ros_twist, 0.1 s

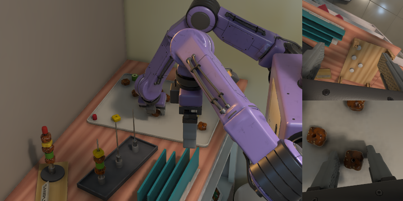R 492 -435 27, -5 -54 -84, -100 9 0, 48. L 342 165 402, 0 0 -100, 0 100 0, 94. Base. Camera 313 1070 1089, 11 -82 -56, -99 -11 -3

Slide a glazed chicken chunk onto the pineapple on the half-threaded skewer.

right_twist: {linear: {x: 0.000, y: 0.000, z: 0.000}, angular: {x: 0.00, y: 0.00, z: 0.00}}
right_gripper: {position: 0.031}
left_twist: {linear: {x: 0.000, y: 0.000, z: 0.000}, angular: {x: 0.00, y: 0.00, z: 0.00}}
left_gripper: {position: 0.094}
cmd_vel: {linear: {x: 0.000, y: 0.000}, angular: {z: 0.00}}
